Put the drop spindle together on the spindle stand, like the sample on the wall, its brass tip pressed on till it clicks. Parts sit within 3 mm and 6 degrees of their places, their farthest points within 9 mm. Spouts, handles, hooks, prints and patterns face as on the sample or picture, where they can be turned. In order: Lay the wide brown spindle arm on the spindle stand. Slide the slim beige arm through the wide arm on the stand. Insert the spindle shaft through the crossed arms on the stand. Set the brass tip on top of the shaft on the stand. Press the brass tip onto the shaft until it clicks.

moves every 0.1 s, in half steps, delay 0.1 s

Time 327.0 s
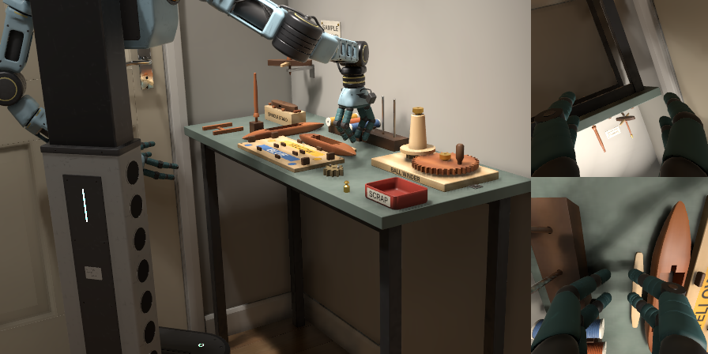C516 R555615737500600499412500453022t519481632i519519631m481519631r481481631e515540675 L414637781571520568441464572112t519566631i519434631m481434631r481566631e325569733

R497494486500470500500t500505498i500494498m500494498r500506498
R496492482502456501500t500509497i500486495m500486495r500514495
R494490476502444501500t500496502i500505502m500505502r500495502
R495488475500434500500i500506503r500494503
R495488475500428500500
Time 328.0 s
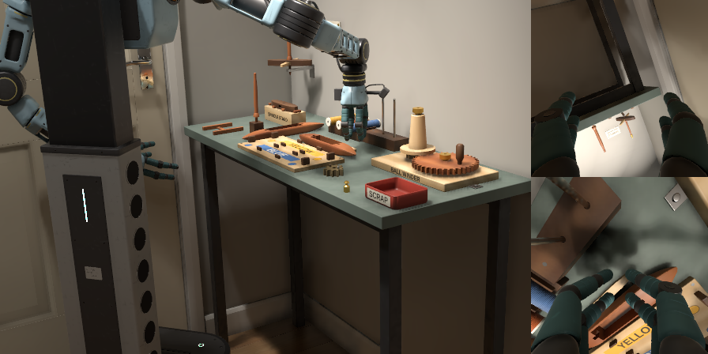C516 R554612729500600500475500403015t519484631i519516631m481516631r481485631e516532667 L414637781571520568441464572112t519566631i519434631m481434631r481566631e325569733

R505496476500424500500
R507502475500426500500
R510508478500432500500
R511512483500438500500
R509514486500452500500
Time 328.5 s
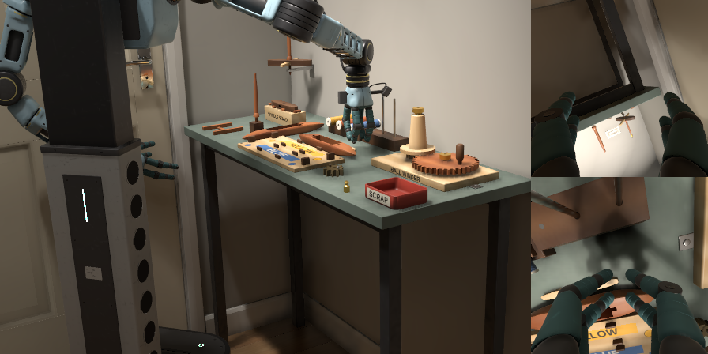C516 R556612724500600501528501404015t519484631i519516631m481516631r481484631e516529664 L414637781571520568441464572112t519566631i519434631m481434631r481566631e325569733

R506514489500466500500
R505510493
R501506496500492500500
hold
hold
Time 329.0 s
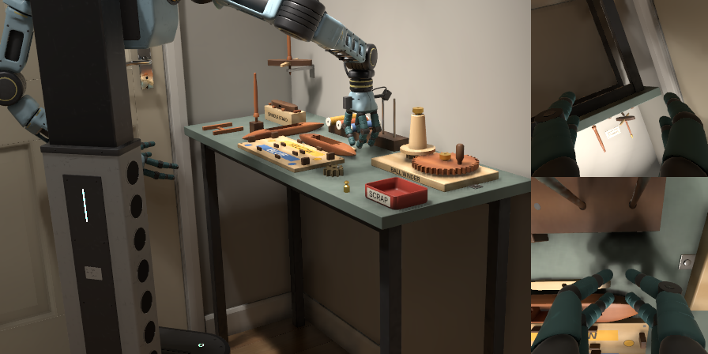C516 R557615722499600500547501411015t519484631i519516631m481516631r481484631e517528665 L414637781571520568441464572112t519566631i519434631m481434631r481566631e325569733

hold
R500506496499500497500
R500514494
R501516492
R500514496
R495508502
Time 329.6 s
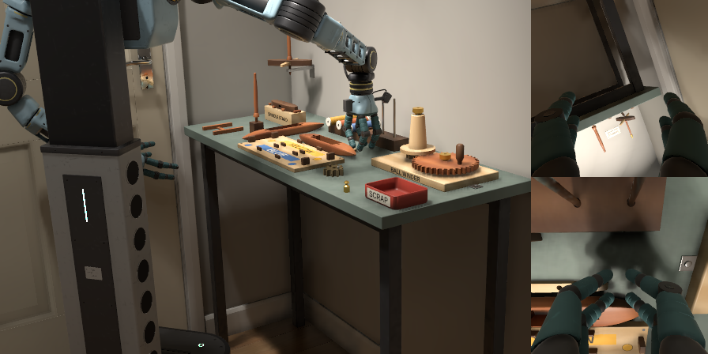C516 R558617721500600500547500412015t519484631i519516631m481516631r481484631e517528666 L414637781571520568441464572112t519566631i519434631m481434631r481566631e325569733

R492504510
R494500511
R497500509501500498500
R502500507505500491500
R506500507509500482500
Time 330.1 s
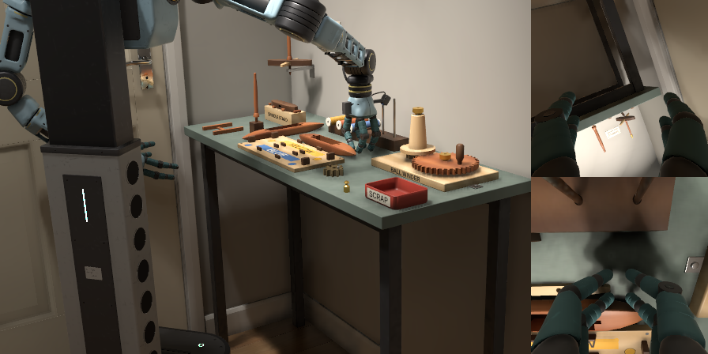C516 R557618722501600500547500412015t519484631i519516631m481516631r481484631e517529667 L414637781571520568441464572112t519566631i519434631m481434631r481566631e325569733

R512500509514500473500
R515496512516500468500
R518494515519500466500
R518492515516500468500
R514494514513500475500
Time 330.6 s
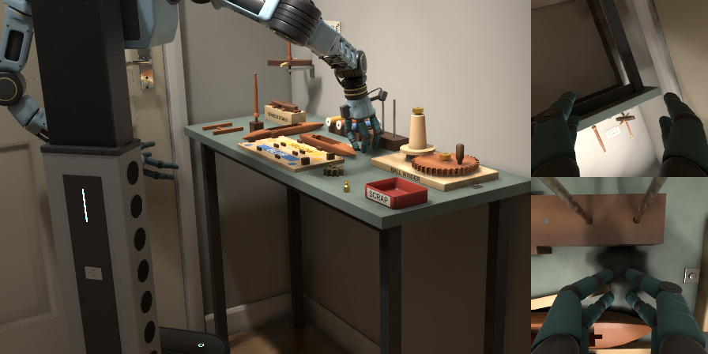C516 R560618725518598509547500412015t519484631i519516631m481516631r481484631e514530662 L414637781571520568441464572112t519566631i519434631m481434631r481566631e325569733

R510496512509500482500
R505498508506500489500
hold
R500498500
hold
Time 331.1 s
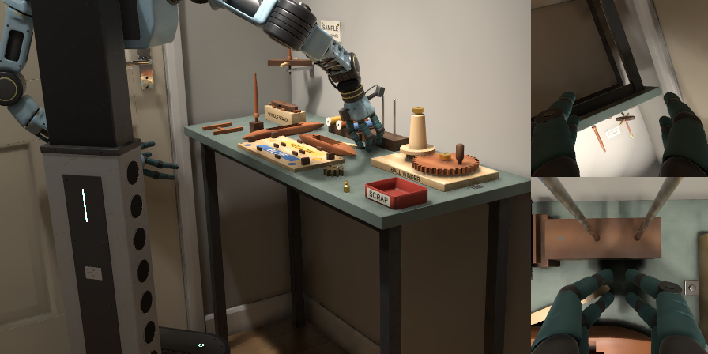C516 R563617727531594516546500411015t519484631i519516631m481516631r481484631e511532660 L414637781571520568441464572112t519566631i519434631m481434631r481566631e325569733

hold
hold
R494490498
R491484497500496500500t500497500i500504500m500503500r500496500
R489478496496478500500e493494489
R489478496491456501500m500503500e491500490
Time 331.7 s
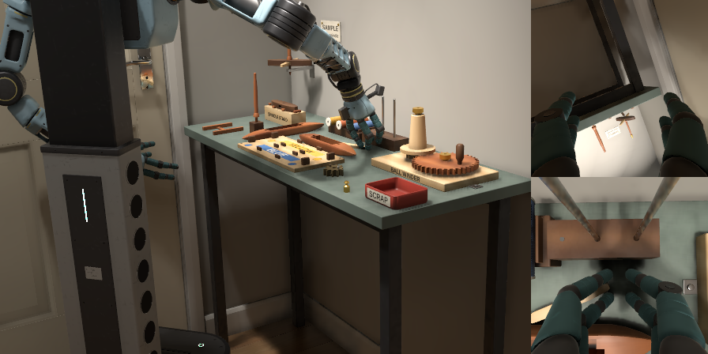C516 R563616727531594516547500412017t519483631i519516631m481516631r481484631e510532659 L414637781571520568441464572112t519566631i519434631m481434631r481566631e325569733

R490478498487442501500e491506495
R490482503484434503500e490514498
R492484505484432503500e497512503
R490486509484432503500e508498507
R490490511486432503500
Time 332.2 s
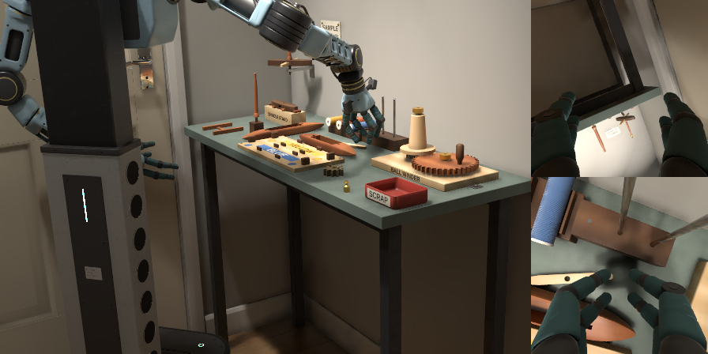C516 R561612727523596518577494437022t519481631i519519631m481519631r481481631e509533657 L414637781571520568441464572112t519566631i519434631m481434631r481566631e325569733

R489492513486430503500
R491494514484430503500e522488521
R493496514484430503500e521494525
R493498514484432503500
R492498516486432503500
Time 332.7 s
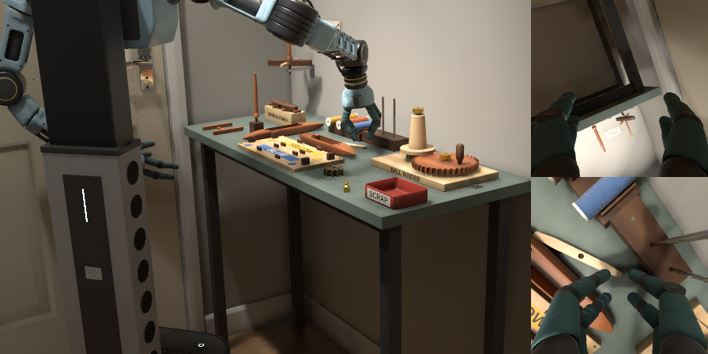C516 R559611730512598516598491484022t519481631i519520631m481519631r481481631e513530661 L414637781571520568441464572112t519566631i519434631m481434631r481566631e325569733

R492500516486432503500
R492502516484430503500
R492504516484430503500
R492506516484432503500e536460547
R493506514486438503500e533462549
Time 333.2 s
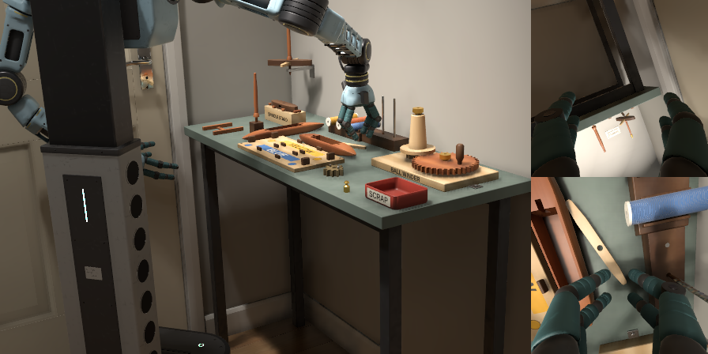C516 R557612733503600508593494535022t519481631i519520631m481519631r481481631e520525669 L414637781571520568441464572112t519566631i519434631m481434631r481566631e325569733

R494508511489448502500
R495510507493462502500
R497512503496474500500
hold
R497504501
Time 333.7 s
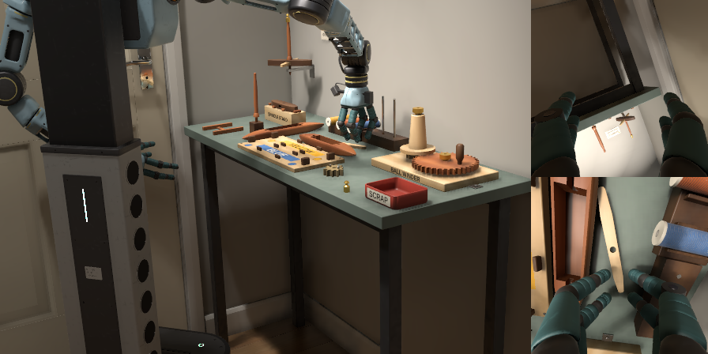C516 R556614735500600501575499566022t519481631i519520631m481519631r481481631e524521676 L414637781571521568441464572112t519566631i519434631m481434631r481566631e325569733

hold
R497500501
hold
hold
hold
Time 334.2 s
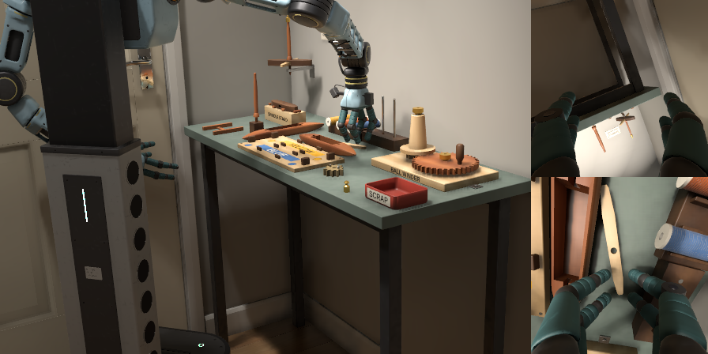C516 R556615736500600500573499568022t519481631i519520631m481519631r481481631e524522677 L414637781571520568441464572112t519566631i519434631m481434631r481566631e325569733

R496506499499500502500
R494514498499502502500
R496520499499508502500
R498520499500514500500
R498516499500520500500
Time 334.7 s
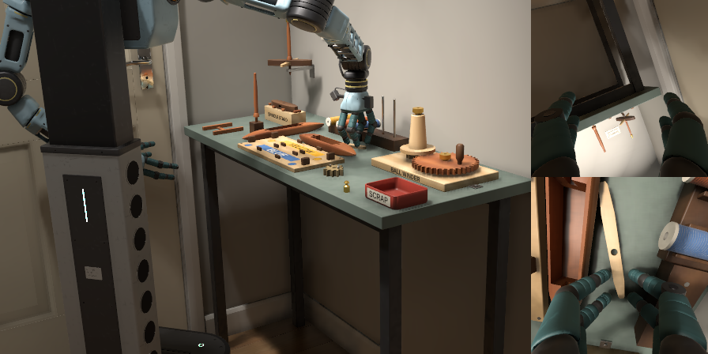C516 R556618735499600500575501566022t519481631i519520631m481519631r481481631e523525677 L414637781571520568441464572112t519566631i519434631m481434631r481566631e325569733

R497510501501522498500
hold
R496502499500510500500
hold
hold
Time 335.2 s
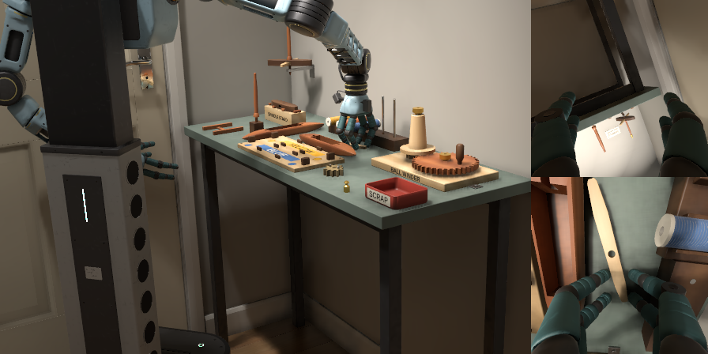C516 R556619736500600500582500557022t519481631i519519631m481520631r481481631e523527677 L414637781571520568441464572112t519566631i519434631m481434631r481566631e325569733

hold
Rt500505500i500495500m500495500r500505500
hold
Rt500505500i500495500r500505500
Rt500505500i500495500m500495500r500505500
Rt500501500i500499500m500494500r500505500
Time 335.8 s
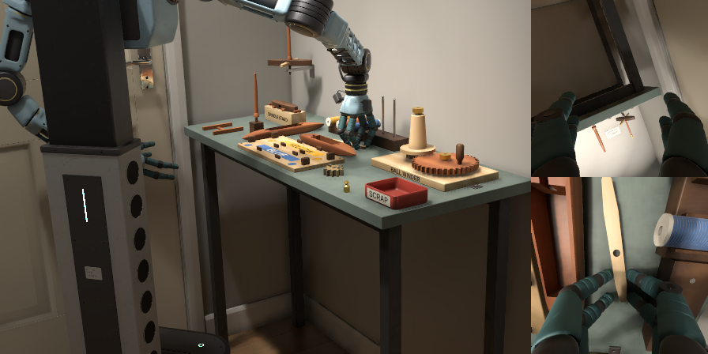C516 R556619736500600500582500557014t519485631i519516631m481518631r481485631e523527677 L414637781571520568441464572112t519566631i519434631m481434631r481566631e325569733

Rm500494500
Rt500508497i500489496m500491496r500509496
Rt500521490i500470484m500473485r500526485
Rt500530481i500458469m500460470r500538470
Rt500530481i500457468m500460470r500538470
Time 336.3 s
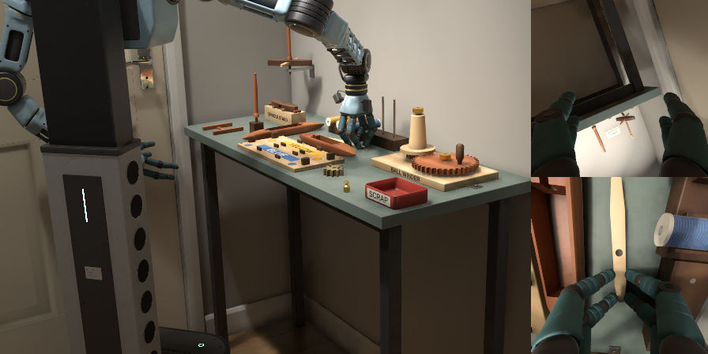C516 R556619736500600500582500557010t519488631i519514631m481513630r481491630e523527677 L414637781571520568441464572112t519566631i519434631m481434631r481566631e325569733

Rt500524485i500463472m500467475r500532475
Rm500466474r500533474
Rm500467475r500532475
Rt500522486i500465474r500531475
Rm500468476
Ri500466475m500468477r500531476
R496506499t500522487
Re509482510
Re516466519
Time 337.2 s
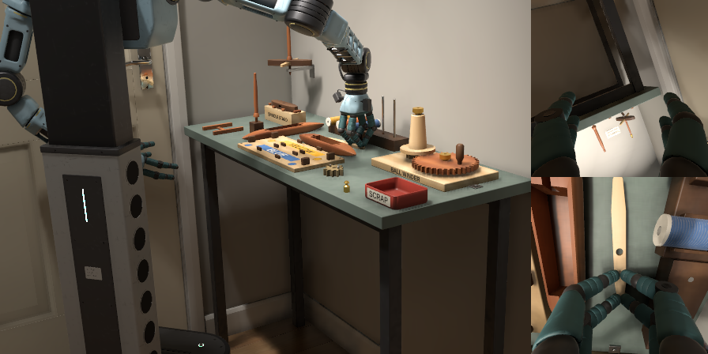C516 R556619736500600500582500557000t519493628i519509629m481508628r481495628e523527677 L414637781571520568441464572112t519566631i519434631m481434631r481566631e325569733

Rt500521487i500466476m500469477r500530477e519460524
Re516462521
Re512472519
hold
Re506486513
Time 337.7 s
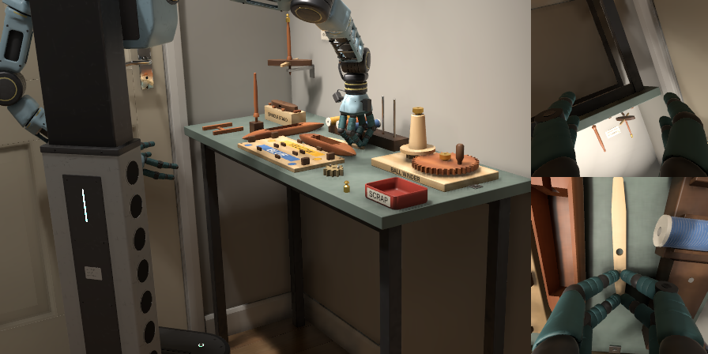C516 R556619736500600500582500557000t519493628i519509629m481508628r481495628e526519681 L414637781571520568441464572112t519566631i519434631m481434631r481566631e325569733

Ri500467476m500470478
Re506488513
hold
R499498497
R499484497
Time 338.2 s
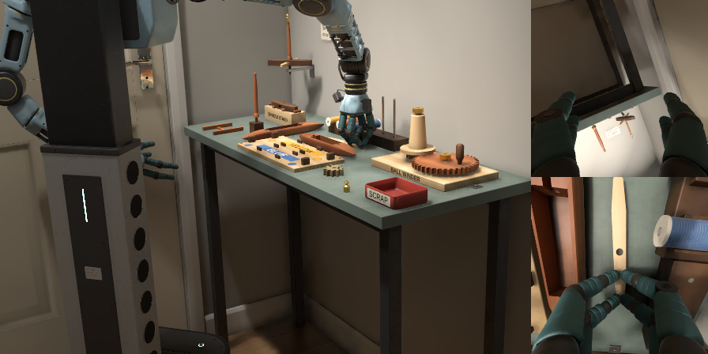C516 R555619736500600500583500556000t519493628i519509629m481508628r481495628e527516683 L414637781571520568441464572112t519566631i519434631m481434631r481566631e325569733

R492462505500504500500
R479434522501514498500
R460420539503526499500
R448422555503536499500
R438434563504542500500
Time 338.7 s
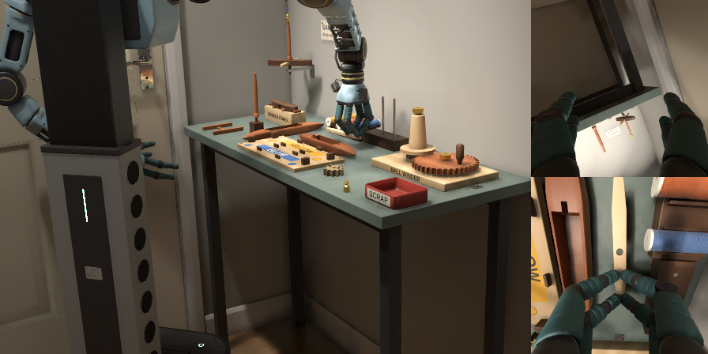C516 R553610739500600501586499551000t519493628i519509629m481508628r481495628e527510682 L414637781571520568441464572112t519566631i519434631m481434631r481566631e325569733

R436446568504546500500
R436456570506548500500
R435460572506548500500t500520488i500467477r500529478
R434462574507548498500
R435462572505548498500e505528534
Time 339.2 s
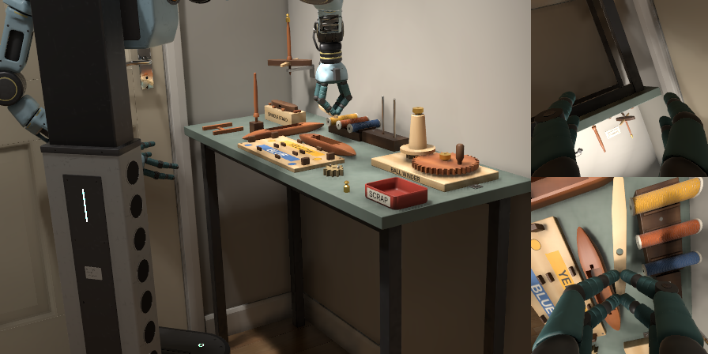C516 R540599753502600504598498520000t519493628i519509629m481508628r481495628e528510683 L414637781571520568441464572112t519566631i519434631m481434631r481566631e325569733

R434462574505548498500e504530540
R436460574505548498500
R440460576507546498500
R443458579506546500500
R440466587506546500500
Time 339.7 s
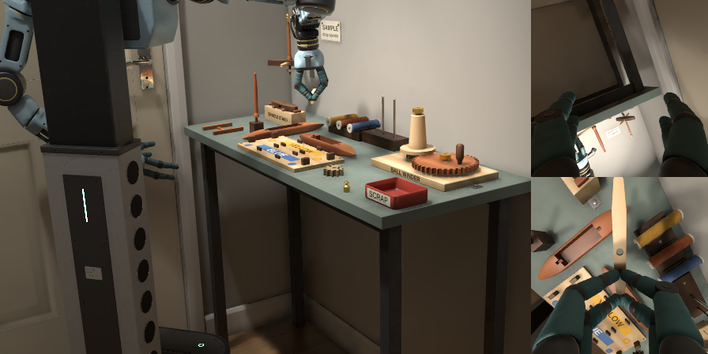C516 R527591769505600507599496485000t519493628i519509629m481508628r481495628e528517691 L414637781571520568441464572112t519566631i519434631m481434631r481566631e325569733

R432476597505548498500
R423488604505546498500
R416498607507544498500
R412506606507542498500e458544613
R409514603507542498500e449536614
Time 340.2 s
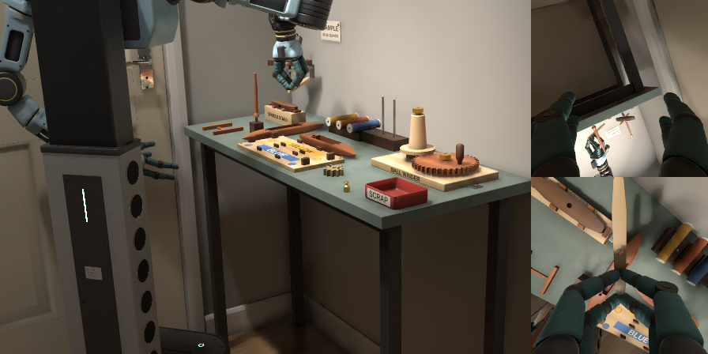C516 R513586790508599508588497452000t519493628i519509629m481508628r481495628e525529711 L414637781571521568441464572112t519566631i519434631m481434631r481566631e325569733

R403520594507542498500i500468477m500470479r500529479
R396528585507542498500
R392538562508542496500
R388550533507542498500
R394564505505540498500
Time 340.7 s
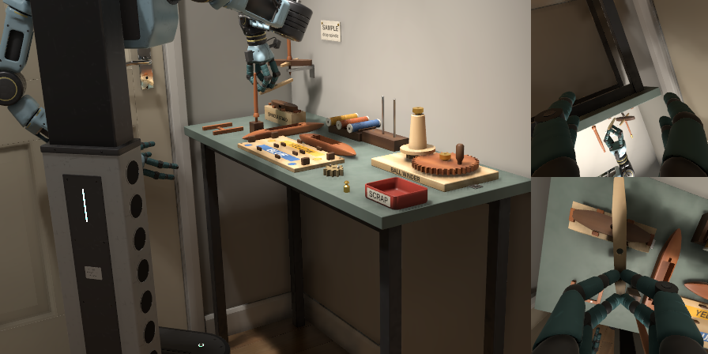C516 R492591809512599508569498427000t519493628i519509629m481507628r481495628e512536733 L414637781571520568441464572112t519566631i519434631m481434631r481566631e325569733

R406578482504538500500
R432580477504530500500i500468478m500471479r500528479
R461574484503520499500t500519489m500471480
R486554493r500528480
R497532497502504501500
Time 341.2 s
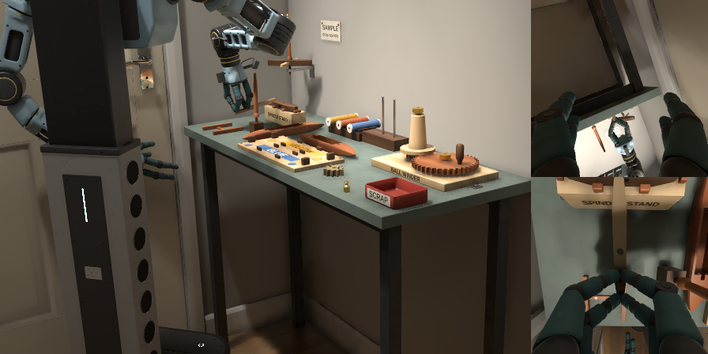C516 R474606808515599508548499412000t519493628i519509629m481507628r481495628e502545737 L414637781571520568441464572112t519566631i519434631m481434631r481566631e325569733

R501514498
hold
Ri500469479m500472480
hold
hold
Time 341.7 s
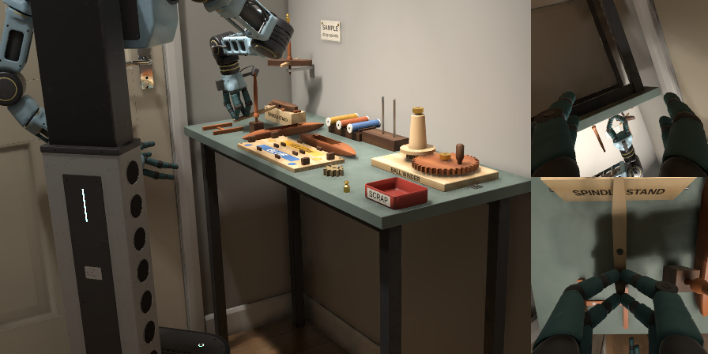C516 R474611808515599508547500412000t519493628i519509629m481507628r481495628e501546737 L414637781571520568441464572112t519566631i519434631m481434631r481566631e325569733

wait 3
R501500498
hold
hold
R509500503500502500500
R518500509
R521500512501502498500
R520502510501502498500
R512506507
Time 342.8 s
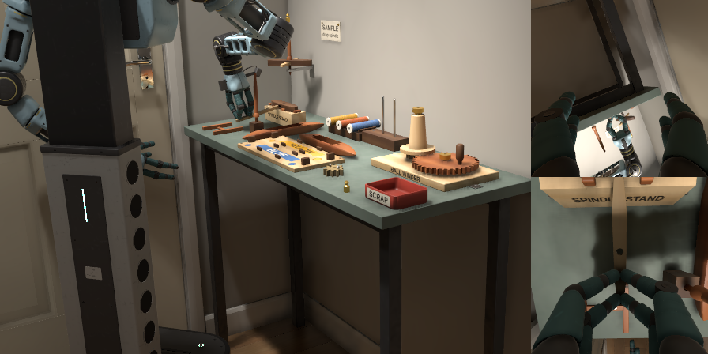C516 R477611810515599508546500411000t519493628i519509629m481507628r481495628e502546737 L414637781571520568441464572112t519566631i519434631m481434631r481566631e325569733

R508506503499500502500
R504496501497500508500
R506484500493500514500
R513476505490500522500
R521472508489500524500
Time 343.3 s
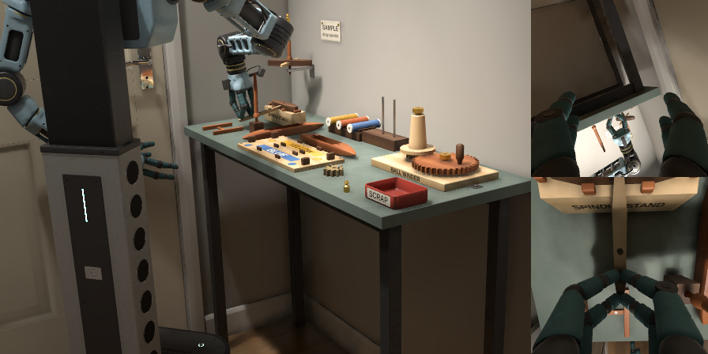C516 R479611811513599507546500411000t519493628i519509629m481507628r481495628e502545738 L414637781571520568441464572112t519566631i519434631m481434631r481566631e325569733

R529476513494500521500
R541482517500500517500
R552490521502500511500
R559494524504500508500i500470479m500472481r500527480
R564496528
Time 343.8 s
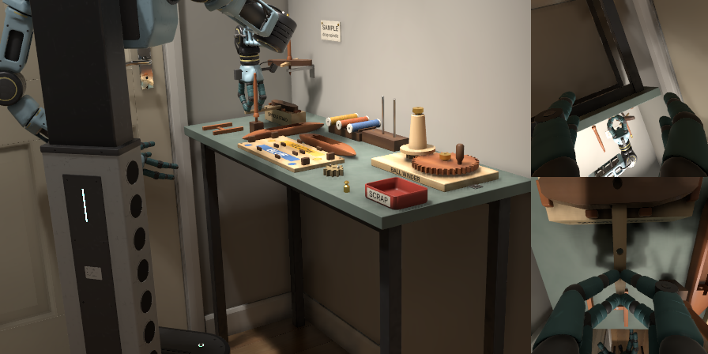C516 R485606814499600503546503411000t519493628i519509629m481507628r481495628e504542738 L414637781571520568441464572112t519566631i519434631m481434631r481566631e325569733

R564498530
R556500527
R546500521499502497500
R527500512
hold
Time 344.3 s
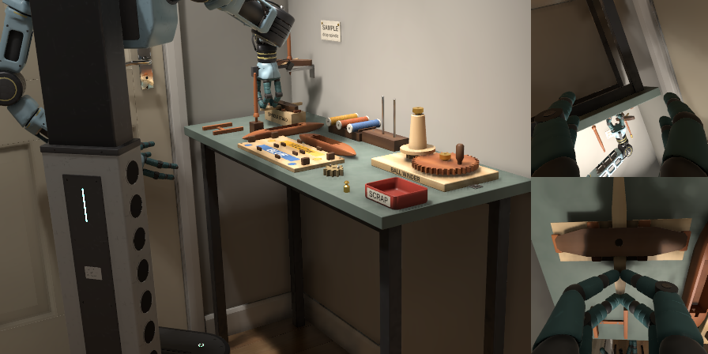C516 R497606820497600503546504411000t519493628i519509629m481507628r481495628e502539743 L414637781571520568441464572112t519566631i519434631m481434631r481566631e325569733

hold
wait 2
R501500498500500500500t500516491i500473483m500476484r500524484
Rt500504497i500488493m500490494r500509494
Rt500490501i500506500m500508501r500490501
Rt500485503i500513502m500515503r500483503
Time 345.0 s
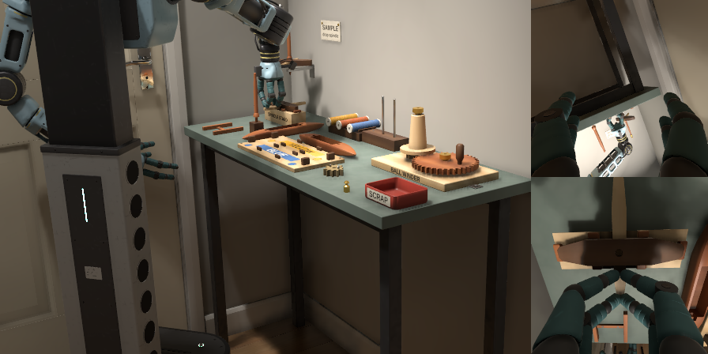C516 R499606821498600503546503411000t519492628i519508629m481507628r481494628e502538744 L414637781571520568441464572112t519566631i519434631m481434631r481566631e325569733

R498498499t500484503i500517503r500483503
Rt500491502i500512503r500489502
Rt500498501i500505501
Rt500501500
hold
hold
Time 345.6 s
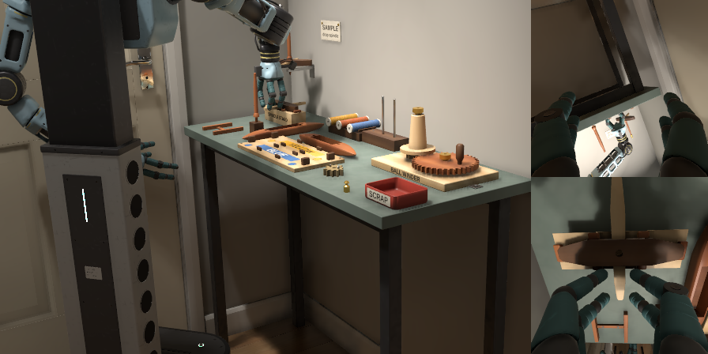C516 R499606821498600503545504411027t519478631i519521631m481522631r481478631e501538744 L414637781571520568441464572112t519566631i519434631m481434631r481566631e325569733

R499498497
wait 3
R497486490500494500500t500495500i500507500m500505500r500495500
R495474483500488500500i500508500
R491458473498476499500i500505500
R488448464498468499500i500501500
R486448458496460499500i500499500
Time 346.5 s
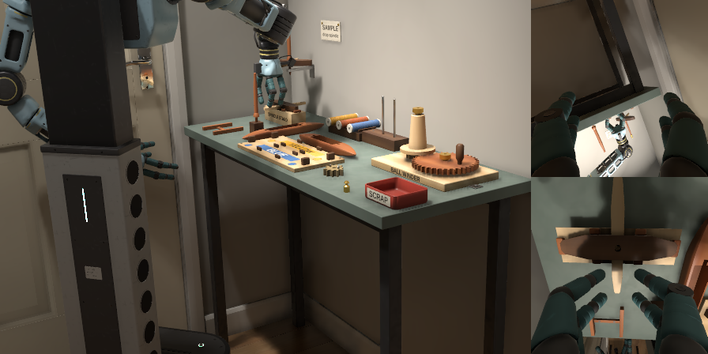C516 R498602819498600503551503414038t519474631i519528631m481526631r481474631e504538742 L414637781571520567441464572112t519566631i519434631m481434631r481566631e325569733

R484452456496456500500
R484462451496456500500
R483468449496454500500
R480478446496454500500
R479488441496454500500e522502463
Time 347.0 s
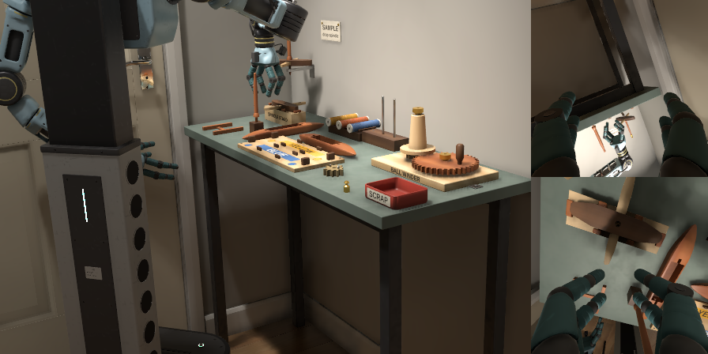C516 R495593810498600500575501434038t519473631i519527631m481527631r481473631e512535735 L414637781571520567441464572112t519566631i519434631m481434631r481566631e325569733

R476496438496456500500e521504461
R476500432495456502500e520504456
R472506421497464501500
R470510414497472501500
R472512419497482501500
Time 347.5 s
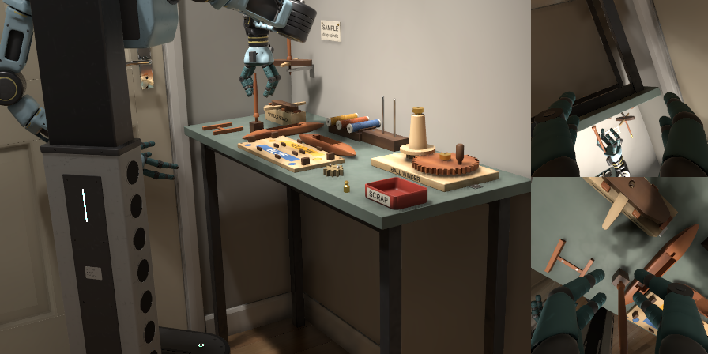C516 R490592796499600497592500461038t519473631i519527631m481527631r481473631e517536726 L414637781571520568441464572112t519566631i519434631m481434631r481566631e325569733

R477510434
R486508458
R491504479
hold
R497500497
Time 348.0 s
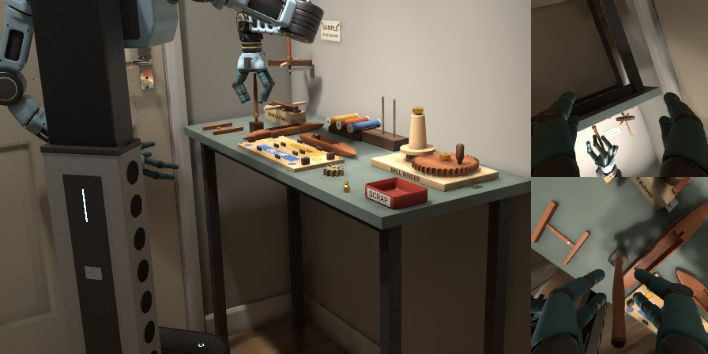C516 R486594784499600497595500468038t519473631i519527631m481527631r481473631e520535717 L414637781571520568441464572112t519566631i519434631m481434631r481566631e325569733

hold
Rt500505500i500495500m500494500r500505500
hold
Rt500505500i500495500
Rt500504500i500495500m500496500r500505500
Rt500504499i500493499m500493498r500506499
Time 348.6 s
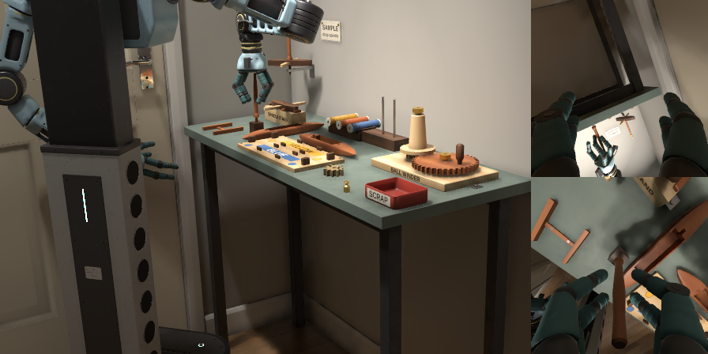C516 R486594784498600496595500468029t519478631i519523631m481522631r481477631e520535717 L414637781571520568441464572112t519566631i519434631m481434631r481566631e325569733

Rt500514496i500480493m500479492r500520493
Rt500504499i500494498m500493498r500506498
Rt500497501i500504501m500505501r500497501
Ri500509503m500511504
Rr500493503
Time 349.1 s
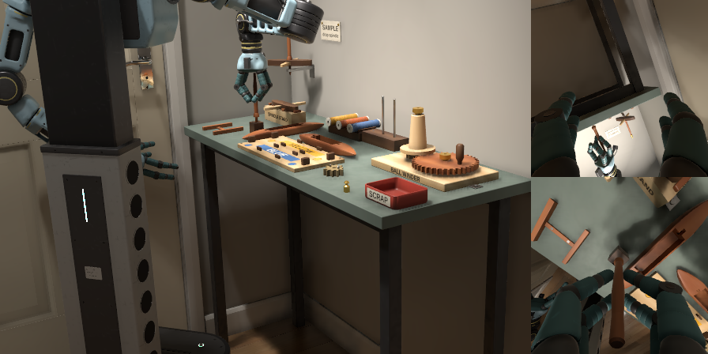C516 R486594784498600496595500468012t519485630i519513629m481511628r481488628e520535717 L414637781571520568441464572112t519566631i519434631m481434631r481566631e325569733

Ri500503501
hold
hold
hold
R497502501498500499500t500502500i500496499m500496499r500504499
R496504505494500498500t500506498i500490497m500489497r500511497
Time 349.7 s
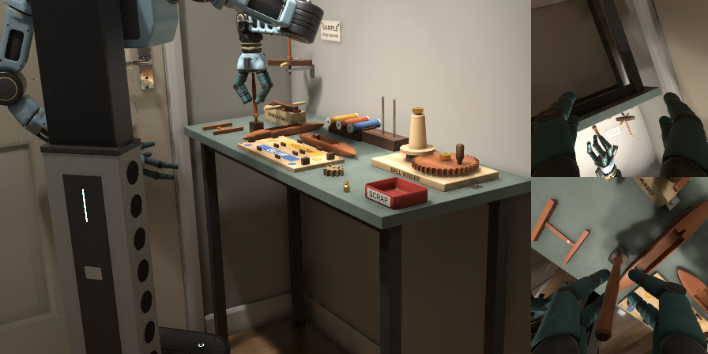C516 R486594784498600496595500468022t519481631i519519631m481519631r481481631e520535717 L414637781571520568441464572112t519566631i519434631m481434631r481566631e325569733

Rt500504500i500495500m500495500r500505500
Rt500504501i500497501m500497501r500503501
Rt500502501i500498501m500499501r500501501
Ri500500501m500500501r500500501
Rt500506498i500491497m500490497r500510497
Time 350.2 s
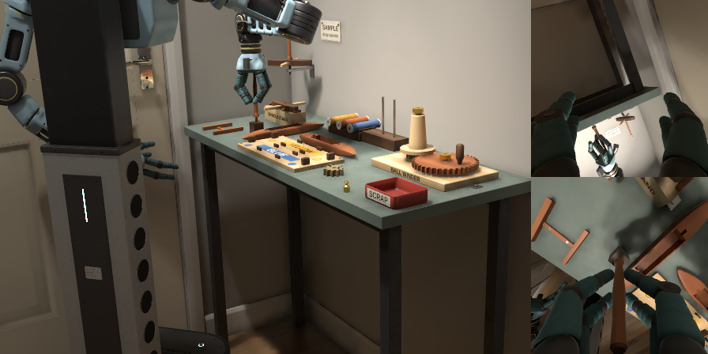C516 R486595785499600493595499468011t519486631i519513631m481513631r481487631e519536719 L414637781571520568441464572112t519566631i519434631m481434631r481566631e325569733

Rt500512495i500482492m500482492r500518492
Rt500513494i500480490m500480490r500520490
R498498499i500482491m500486492r500514492
R498486499t500511495m500487493r500513493
R498468499
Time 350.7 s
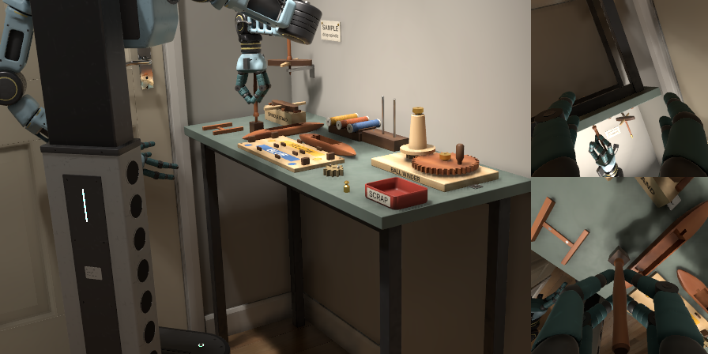C516 R486595784499600494595499468006t519489630i519511630m481505629r481494629e519536719 L414637781571520568441464572112t519566631i519434631m481434631r481566631e325569733

R498448499t500512495i500481491m500486493r500514493
R499434502
R505424510500496500500
R514422520500490500500i500480490m500485492r500515492
R527446536500480500500
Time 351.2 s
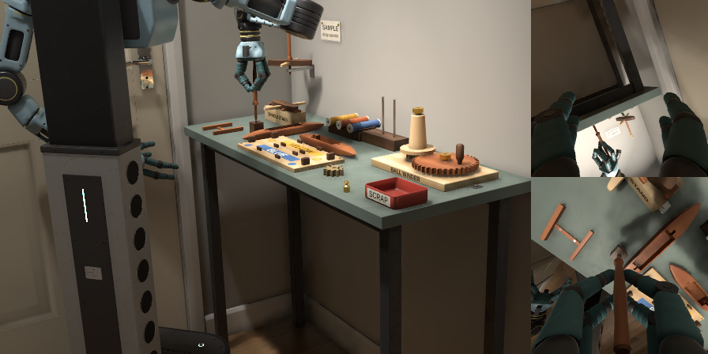C516 R486585785499600494595499469006t519489630i519511630m481505629r481494629e520533720 L414637781571520568441464572112t519566631i519434631m481434631r481566631e325569733

R541472549502472501500i500481491m500486493
R556494568502464501500
R566500582504458500500
R571498586504456500500t500511495i500482491r500514493
R571496584504454500500
